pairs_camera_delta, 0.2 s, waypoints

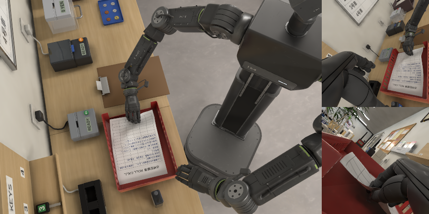R -104 61 1375, 9 87 49, 14 48 -87, 0, tips 12 33 106, 19 44 106, 4 44 107, -11 39 103, -24 40 92. L 106 217 953, -13 28 95, 83 55 -5, 81, tips 13 11 103, 18 -89 104, 4 -89 105, -11 -90 102, -24 -88 86. Camera 1313, 2 -41 -91

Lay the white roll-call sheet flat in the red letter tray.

R: position x=+4 y=+2 z=-1 rotation rx=-0.2 ry=+0.0 rz=+0.0 thumb thumb_x=+1 thumb_y=+6 thumb_z=-2 index index_x=-1 index_y=-5 index_z=-2 middle middle_x=+0 middle_y=-2 middle_z=-2 ring ring_x=+0 ring_y=+1 ring_z=+0 little little_x=+1 little_y=+0 little_z=+0 | L: position x=+0 y=+0 z=+0 rotation rx=+0.1 ry=+0.0 rz=+0.0 thumb thumb_x=+0 thumb_y=+0 thumb_z=+0 index index_x=+0 index_y=+0 index_z=+0 middle middle_x=+0 middle_y=+0 middle_z=+0
